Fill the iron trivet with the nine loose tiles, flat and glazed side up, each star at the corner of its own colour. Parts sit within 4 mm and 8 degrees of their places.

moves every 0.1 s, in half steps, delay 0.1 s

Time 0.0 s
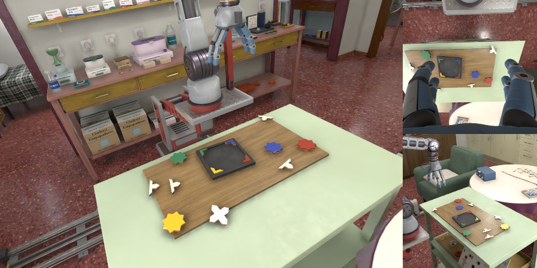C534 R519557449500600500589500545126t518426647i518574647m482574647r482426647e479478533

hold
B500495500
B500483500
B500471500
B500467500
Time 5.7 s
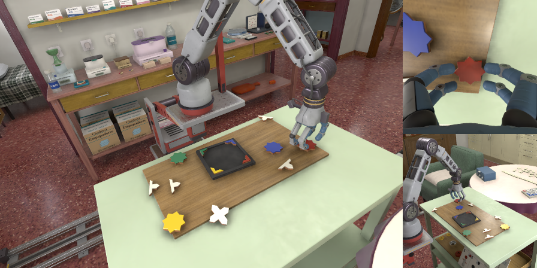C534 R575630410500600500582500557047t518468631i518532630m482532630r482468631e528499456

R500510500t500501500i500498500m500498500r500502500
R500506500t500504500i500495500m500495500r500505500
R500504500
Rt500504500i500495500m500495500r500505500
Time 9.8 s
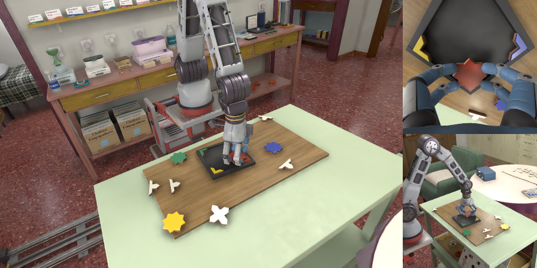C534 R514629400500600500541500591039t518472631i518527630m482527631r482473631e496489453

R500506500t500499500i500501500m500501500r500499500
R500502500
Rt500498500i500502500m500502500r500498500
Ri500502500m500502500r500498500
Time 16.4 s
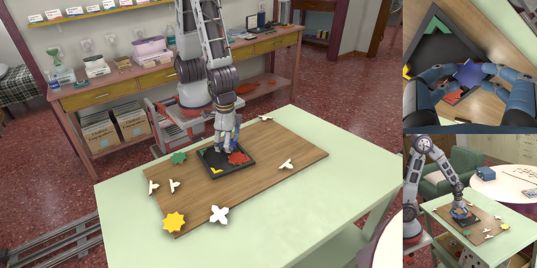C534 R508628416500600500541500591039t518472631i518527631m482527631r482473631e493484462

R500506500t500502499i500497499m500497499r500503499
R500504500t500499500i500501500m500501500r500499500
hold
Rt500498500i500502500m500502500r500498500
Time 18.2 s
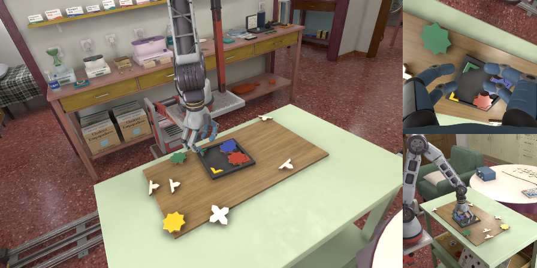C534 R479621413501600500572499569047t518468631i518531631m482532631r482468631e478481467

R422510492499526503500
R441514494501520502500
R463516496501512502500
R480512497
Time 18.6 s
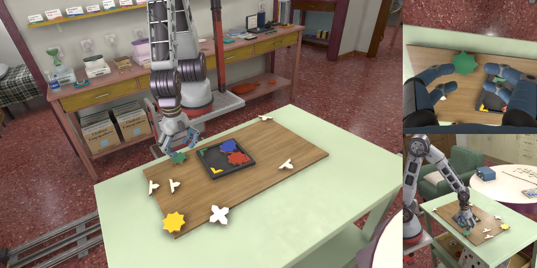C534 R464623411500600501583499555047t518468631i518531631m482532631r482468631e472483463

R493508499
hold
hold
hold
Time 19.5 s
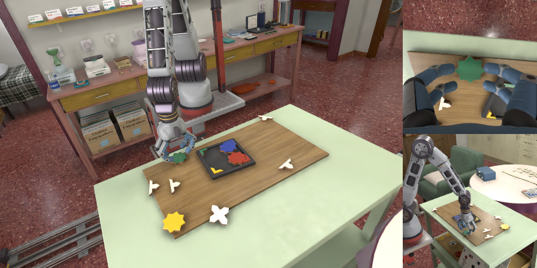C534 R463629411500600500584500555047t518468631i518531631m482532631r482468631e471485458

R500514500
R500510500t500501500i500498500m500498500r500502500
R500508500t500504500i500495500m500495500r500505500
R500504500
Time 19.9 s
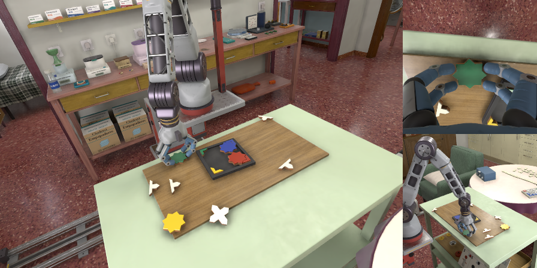C534 R463631411500600500584500555046t518468631i518531631m482531631r482469631e471486456

Rt500504500i500495500m500495500r500505500
Rt500501500i500499500m500499500r500501500
Rt500503499i500495498m500495498r500505498
Rt500504498i500494497m500494497r500506497
Ri500494498m500494498
hold
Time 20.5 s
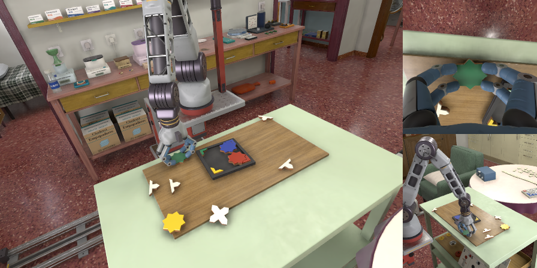C534 R463632411500600500584500555040t518472631i518527630m482527630r482473630e471486456

Ri500494498m500494498r500506498
R500494500t500505499i500493498m500493498r500507498
R500484500t500505498i500492497m500492497r500508497
R503470501
R509462500500502500500t500507497i500490496m500490496r500510496
R528456500499506498500
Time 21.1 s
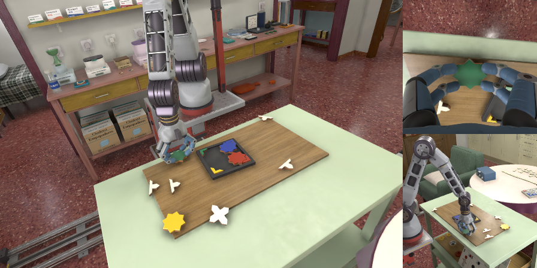C534 R463627411500600500584500554039t518472631i518527630m482527630r482473630e472484461

R552460498499512498500
R574474497500516500500
R585490495500520500500
R583502496500518500500
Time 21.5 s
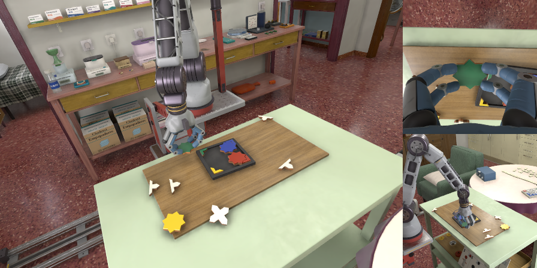C534 R475620411500600500589500546039t518472631i518527630m482527630r482473630e479481467

R572510498500516500500
R558516497501512497500
R543518499501508497500
R525516500
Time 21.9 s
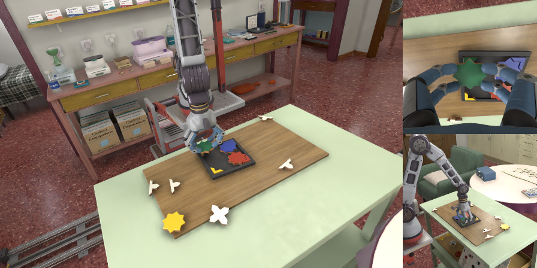C534 R490623410500600500593500536039t518472631i518527630m482527630r482473630e484483464

R512512500500502500500
R503508501
R502504499499500498500
hold
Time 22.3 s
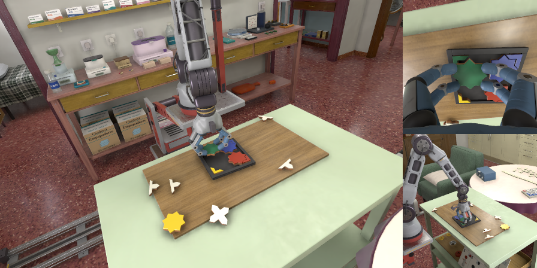C534 R492625410500600500594500535039t518472631i518527630m482527630r482473630e485483462

hold
hold
R500504500
R500510500
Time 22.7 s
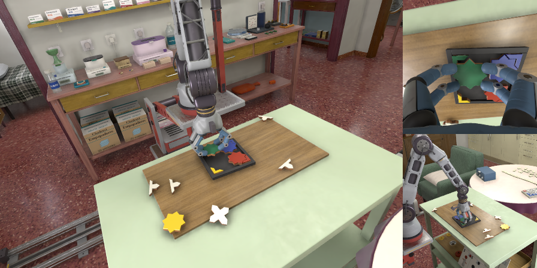C534 R492625410500600500594500535039t518472631i518527630m482527630r482473630e485483462

R500512500
R500510500
R500508500
R500508500t500505498i500492497m500492497r500508497
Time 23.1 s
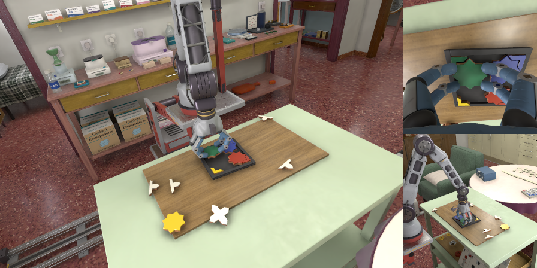C534 R492628410500600500594500535039t518472631i518527630m482527630r482473630e485484459

R500506500t500502499i500497499m500497499r500503499
R500504500t500499500i500501500m500501500r500499500
hold
Rt500498500i500502500m500502500r500498500
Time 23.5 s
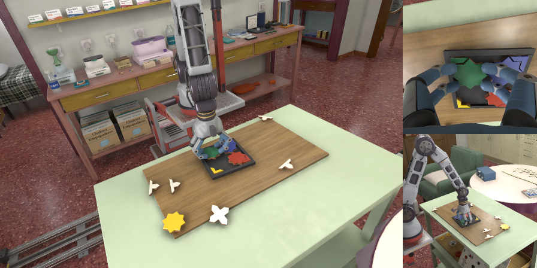C534 R492629410500600500594500535040t518471631i518528630m482528630r482472630e486485459

Ri500502500
hold
Rr500499500
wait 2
R500490500
R497480495501502502500t500499500i500502500m500502500r500498500
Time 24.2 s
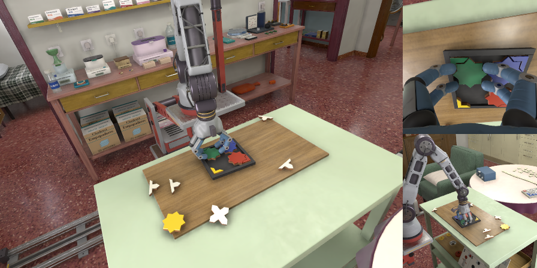C534 R492628410500600500594500535044t518470631i518529630m482529630r482470630e486484459

R489474476501506502500t500498500m500503500
R480476456500512500500i500502500
R470480434500518500500t500499500
R461484416500522500500
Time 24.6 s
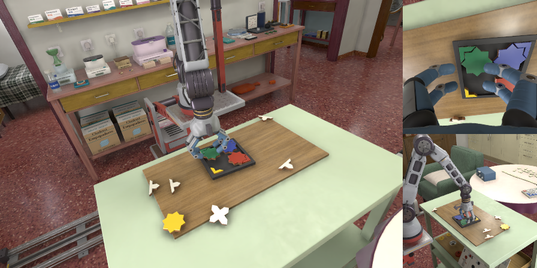C534 R488623401500600500596500527047t518468631i518531630m482532630r482469630e483485458

R457488405500524500500
R455490401500524500500
R454496399498524501500
R453498400498526501500
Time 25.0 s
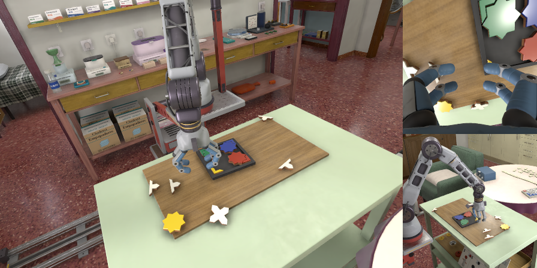C534 R479621380500600500600500509047t518468631i518531630m482532630r482469630e479491447

R453502400500526500500
R454504399500524500500
R457506405498522501500
R460508414498520501500
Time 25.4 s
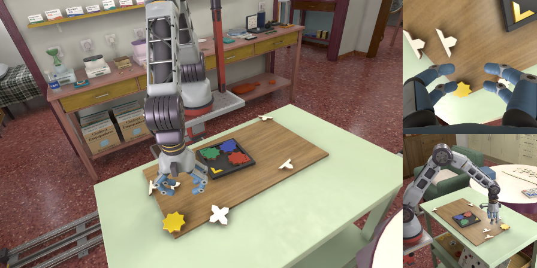C534 R469621358500600501600500491047t518468631i518531630m482532630r482469630e475501433

R467512429498516501500
R476514445498512501500
R485512465497508499500
R492510482
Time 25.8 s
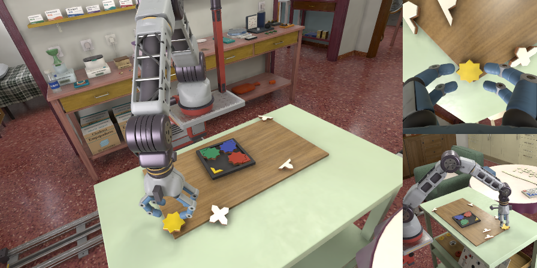C534 R464624346500600500598500481047t518468631i518531630m482532630r482469630e472509425

R496506493
R499504498500500500500
hold
hold
hold
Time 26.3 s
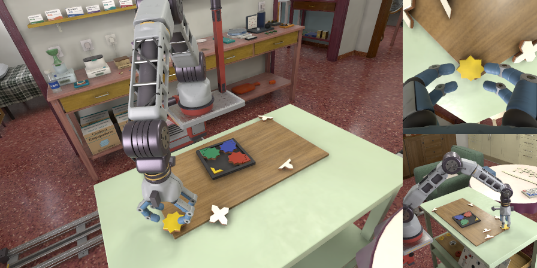C534 R463625345500600500598500481047t518468631i518531630m482532630r482469630e472510424

R502514499
R502528496
R502530499
R500520500
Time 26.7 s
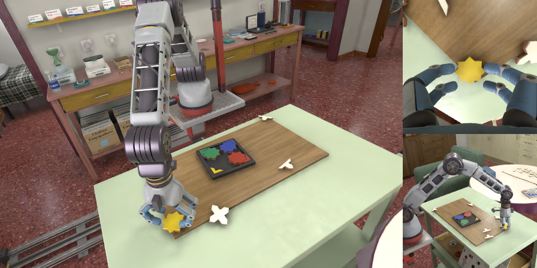C534 R463629345500600500598500481047t518468631i518531630m482532630r482469630e472512422

R500514500
R500510500t500501500i500498500m500498500r500501500
R500506500t500504500i500495500m500495500r500505500
R500504500
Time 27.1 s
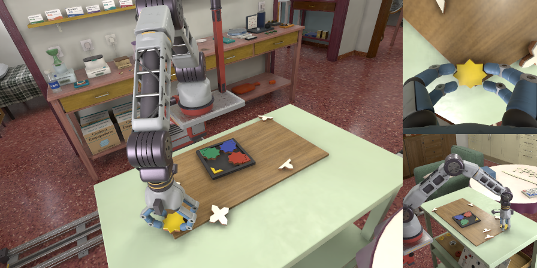C534 R463632345500600500598500481045t518469631i518530630m482531630r482470630e471513421

Rt500504500i500495500m500495500r500505500
Rt500505500i500495500m500495500r500505500
Rt500501500i500498500m500499500r500501500
Rt500503498i500494498m500494498r500505498
hold
Rr500506498
R500500500t500504499
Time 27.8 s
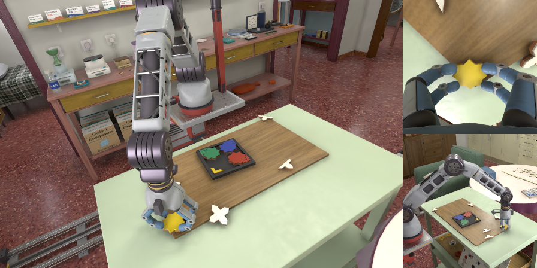C534 R463632345500600500598500481039t518472631i518527631m482527631r482473631e471513421

R500492500t500505498i500493497m500493497r500508497
R501482502i500492497m500492497
R504468507t500506497i500491496m500491496r500509496
R511458515500502500500i500490496m500490496r500510496
R527458535500506500500t500507498i500489496m500489496r500511496
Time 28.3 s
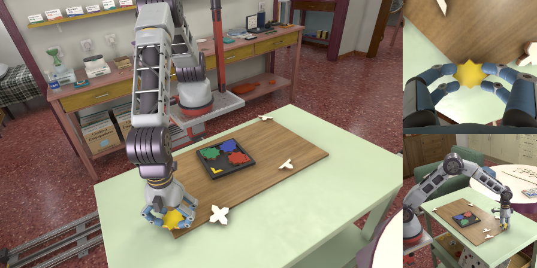C534 R464627346500600500598500480039t518472631i518527631m482527631r482473630e472510425

R543466559500508500500
R551478574500510500500
R558486582502512499500
R560494585502512499500
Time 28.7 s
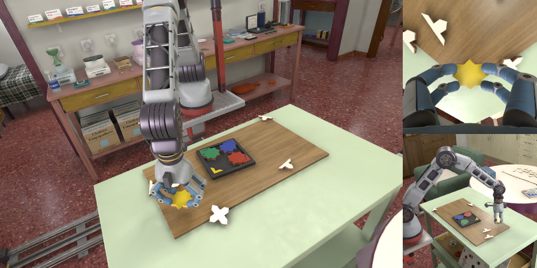C534 R473621359500600499597500474039t518472631i518527631m482527631r482473631e478499436

R560498585500512500500
R559502584500512500500
R558506582502512499500
R555510577502510499500
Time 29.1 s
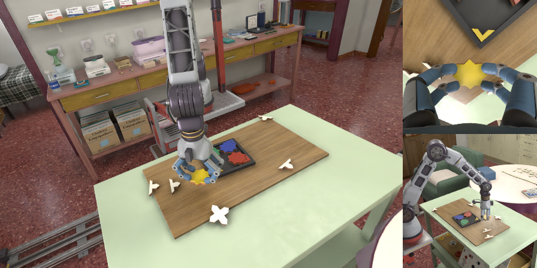C534 R486620378500600499594500465039t518472631i518527631m482527631r482473631e483491447

R549512571502510499500
R540512558502508499500
R532514544
R520514528500502500500
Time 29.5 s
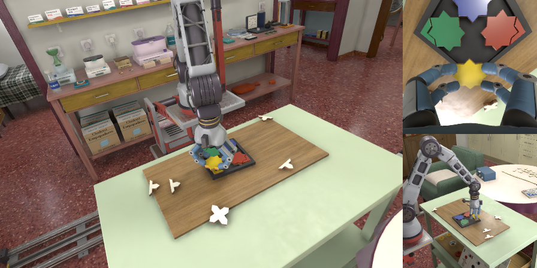C534 R496623392500600500591500459039t518472631i518527631m482527631r482473631e487488453

R511510515
R502506503
hold
R500500500
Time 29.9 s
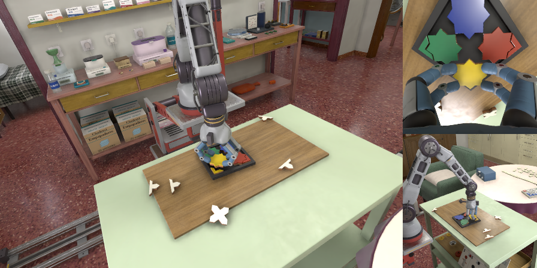C534 R498625395500600500591500459039t518472631i518527631m482527631r482473631e488488453

hold
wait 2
R500506500500502500500
R502512499
R502512499
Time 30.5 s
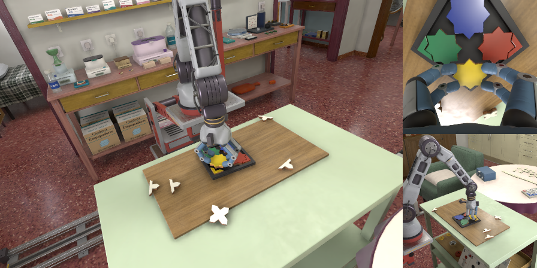C534 R498626395500600500591500458039t518472631i518527631m482527631r482473631e488488452

R500508500
R500508500
R500510500t500505498i500491497m500492497r500509497
R500508500t500502499i500497499m500497499r500503499
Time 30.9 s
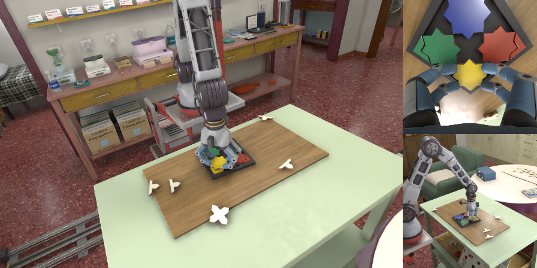C534 R498628395500600500591500458039t518472631i518527631m482527631r482473631e489489450

R500504500t500499500i500501500m500501500r500499500
hold
Rt500498500i500502500m500502500r500498500
Ri500503500m500502500r500498500
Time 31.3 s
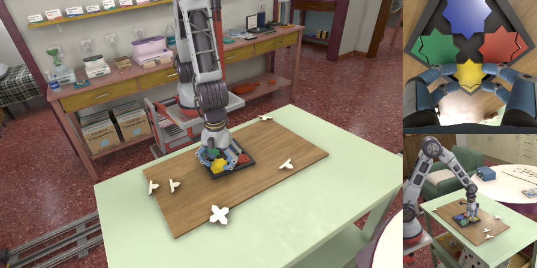C534 R498629395500600500591500458043t518470631i518529631m482529631r482471631e489490450

Ri500502500r500498500
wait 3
R500492500
R501482497i500501500m500501500r500499500
R500474484503498501500t500498500i500502500m500502500r500498500
R499474466506496503500
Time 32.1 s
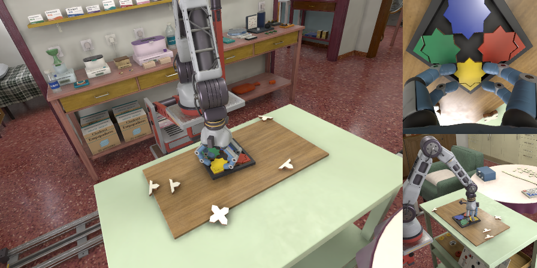C534 R498626394500600500591500458044t518470631i518530631m482530631r482470631e489489451

R495478443509492504500
R493482423510490506500m500501500
R493486410513488506500
R494490404513488506500
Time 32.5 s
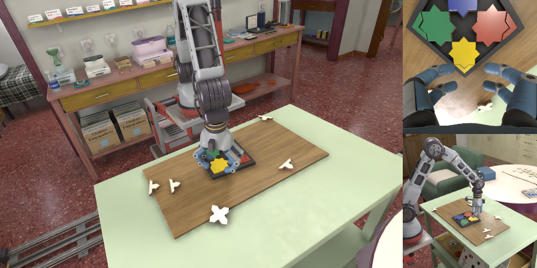C534 R497621381496600507593506464047t518468631i518531631m482531631r482468631e489495442

R494496400513488506500
R495500402515486505500
R494506409513488506500
R494510421510490506500
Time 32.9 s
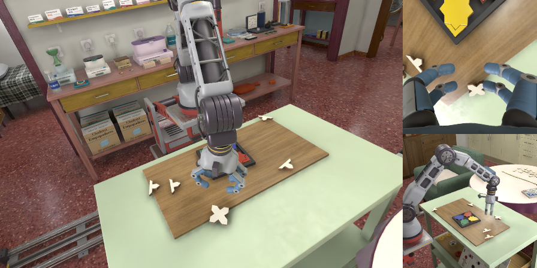C534 R496621360491598518596514474048t518468631i518531631m482532631r482468631e491509425

R496512436508492502500
R497514451505494502500
R499512470
R498512485
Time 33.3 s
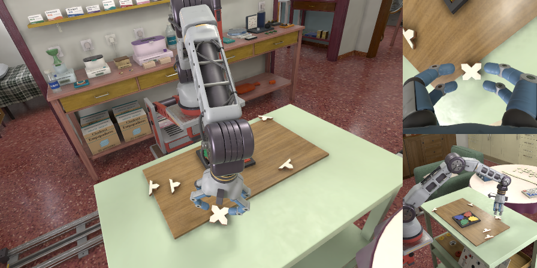C534 R495623347487597523596517480048t518468631i518531631m482532631r482468631e492520417

R499506494500500500500
hold
hold
hold
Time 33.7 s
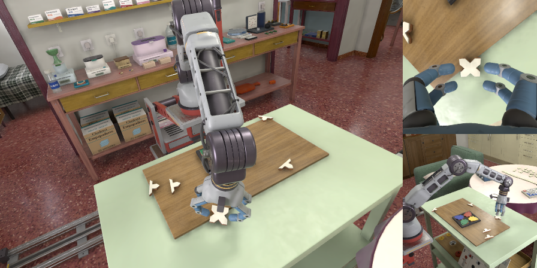C534 R495625346487597523596517480048t518468631i518531631m482532631r482468631e492522416

hold
R499510503
R498520504
R498524504502500499500
R498522504
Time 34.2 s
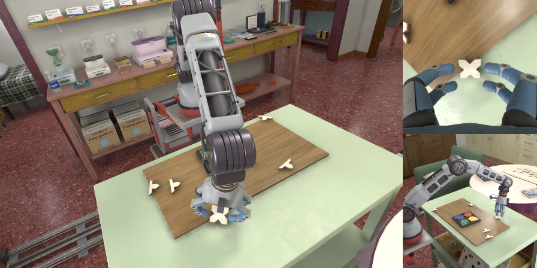C534 R495627346487597523597517480048t518468631i518531631m482532631r482468631e492523415

R498520504
R498518505
R498514504
R499510503t500501500i500498500m500498500r500502500
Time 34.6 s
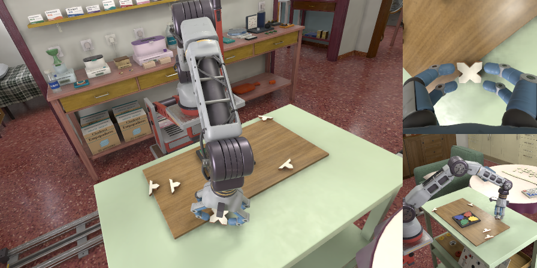C534 R494631348488596523597517481048t518468631i518531631m482532631r482468631e492524414

R498506501t500504500i500495500m500495500r500505500
R500504500
Ri500495500m500495500r500505500
Ri500499500m500499500r500501500
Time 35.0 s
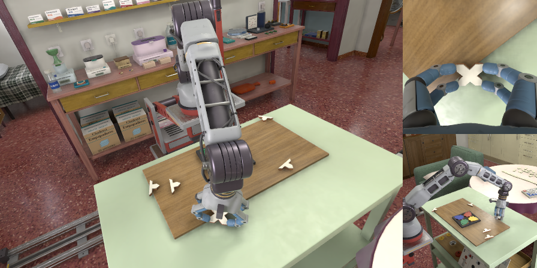C534 R494632348488596523597517481041t518471631i518528631m482528631r482472631e492524414

Rt500504498i500495498m500496498r500505498
Ri500494497m500495497r500506497
Rm500495498
Rt500504499
Ri500494498m500494498r500506498
Rt500505499i500493498m500493498r500507498
R499496503t500506498i500492497m500492497r500508497
R499488503
R500474500t500507498i500490497m500490497r500510497
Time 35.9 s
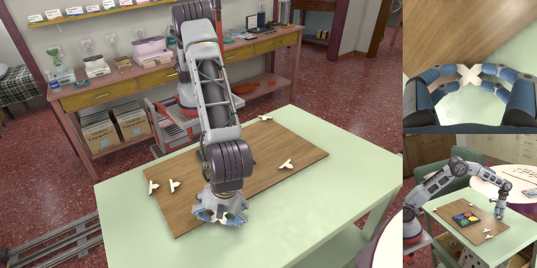C534 R494632348488596523597517481039t518472631i518527630m482527630r482473630e491523415

R500462500
R503454517497502499500
R508452546495506498500t500507497i500489496m500489496r500511496
R512460574491508496500
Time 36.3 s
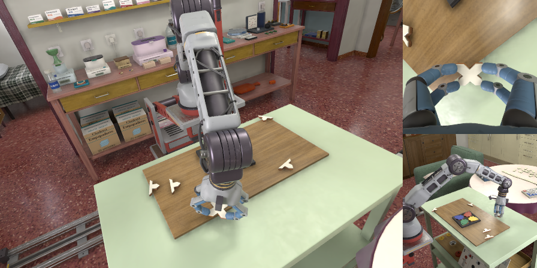C534 R494624351488597522596517479039t518472631i518527631m482528630r482473631e491515421

R514474593488510495500
R514488602486510496500
R518496605486512496500
R518502605488512495500
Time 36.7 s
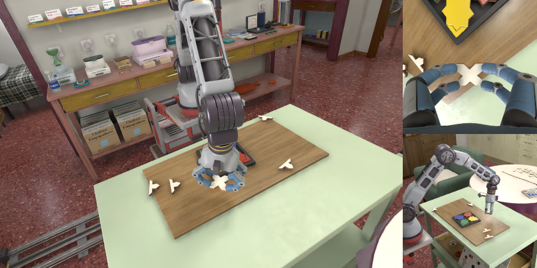C534 R497619370492599513595511471039t518472631i518527631m482528630r482473631e490497438

R516506606487512494500
R516512601490510494500
R514514593490508494500
R510516579493508495500
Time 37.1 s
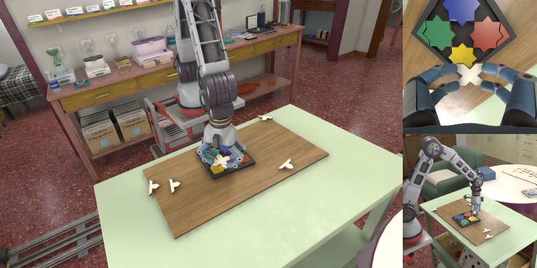C534 R501621392497600505593504462039t518472631i518527631m482528630r482473631e490487454

R509516564494506497500
R509516543496504498500
R505512525
R501510511
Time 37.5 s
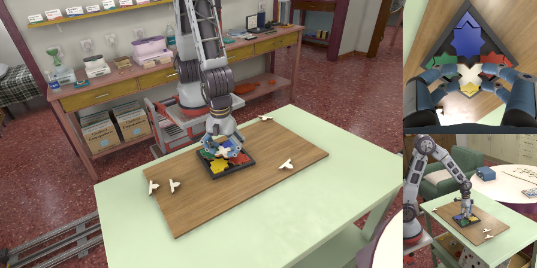C534 R503624405500600500591500458039t518472631i518527631m482528630r482473631e490485459

hold
hold
hold
hold
hold
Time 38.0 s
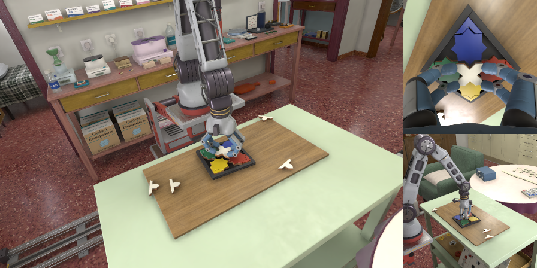C534 R503625405500600500591500458039t518472631i518527631m482528630r482473631e490485459

R499504498
R499510498
R500512500
R500510500
R500510500
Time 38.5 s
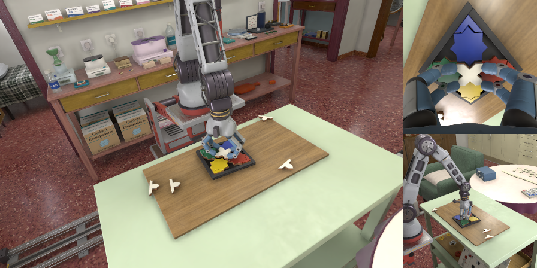C534 R503627405500600500591500458039t518472631i518527631m482528630r482473631e491486457

R500510500t500505498i500492497m500492497r500508497
R500506500t500502499i500497499m500497499r500503499
R500504500t500499500i500501500m500501500r500499500
hold
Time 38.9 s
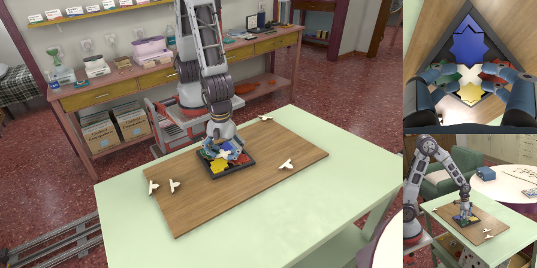C534 R503629405500600500591500458039t518472631i518527631m482528630r482473631e491487456

Rt500498500i500502500m500502500r500498500
Rt500498500i500502500r500497500
Ri500502500r500498500
Rm500501500
hold
R500498500
R502490499
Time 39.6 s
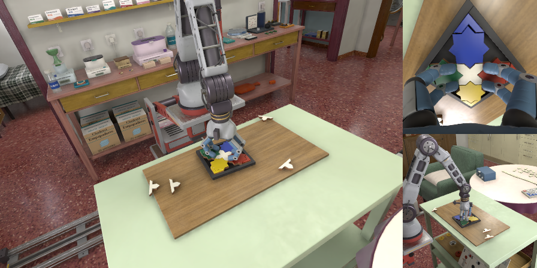C534 R503629405500600500591500458044t518470631i518530631m482530630r482470631e491487456

R503482498500502500500t500503500i500498500m500498500r500502500
R518476495500506500500t500507500i500495500m500495500r500505500
R535474489500510500500t500510500i500491500m500492500r500509500
R555478480500516500500t500505500i500496500m500496500r500501500
